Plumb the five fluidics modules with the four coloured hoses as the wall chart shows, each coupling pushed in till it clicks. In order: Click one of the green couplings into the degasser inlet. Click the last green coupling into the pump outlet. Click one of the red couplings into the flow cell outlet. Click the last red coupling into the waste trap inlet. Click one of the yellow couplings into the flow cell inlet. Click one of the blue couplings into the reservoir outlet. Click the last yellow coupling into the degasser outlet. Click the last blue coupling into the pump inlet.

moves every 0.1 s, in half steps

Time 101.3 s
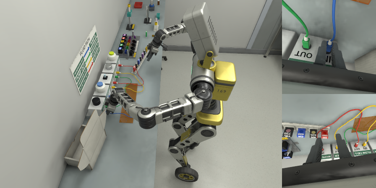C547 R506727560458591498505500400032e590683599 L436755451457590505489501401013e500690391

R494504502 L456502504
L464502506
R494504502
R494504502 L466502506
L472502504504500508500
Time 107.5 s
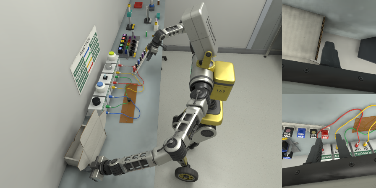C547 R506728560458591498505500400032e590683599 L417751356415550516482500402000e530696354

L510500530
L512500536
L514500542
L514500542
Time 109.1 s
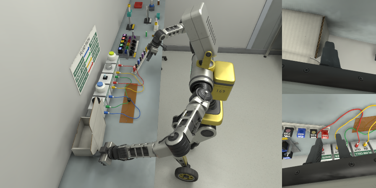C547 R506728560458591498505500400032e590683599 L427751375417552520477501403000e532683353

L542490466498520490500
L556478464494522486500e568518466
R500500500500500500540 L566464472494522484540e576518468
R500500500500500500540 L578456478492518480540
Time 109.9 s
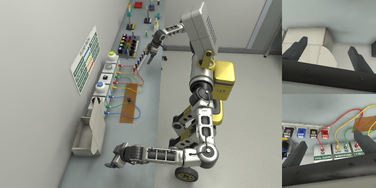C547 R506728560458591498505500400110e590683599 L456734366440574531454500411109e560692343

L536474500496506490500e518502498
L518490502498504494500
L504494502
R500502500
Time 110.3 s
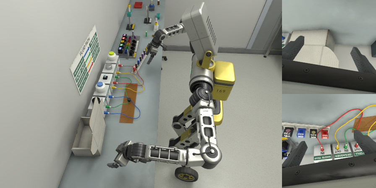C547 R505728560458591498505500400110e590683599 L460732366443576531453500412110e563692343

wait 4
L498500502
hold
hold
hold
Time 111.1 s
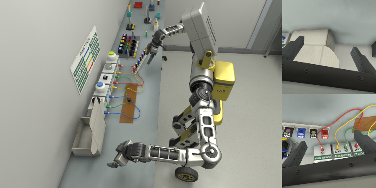C547 R505728560458591498505500400110e590683599 L460732366443576531453500412110e563692343

hold
hold
hold
hold
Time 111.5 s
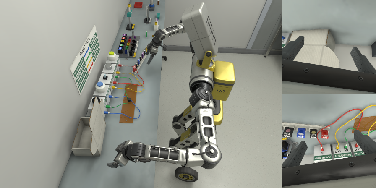C547 R505728560458591498505500400110e590683599 L460732366443576531453500412110e563692343

hold
hold
hold
hold
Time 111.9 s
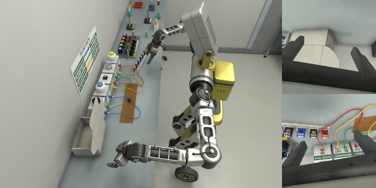C547 R505728560458591498505500400110e590683599 L460732366443576531453500412110e563692343

done
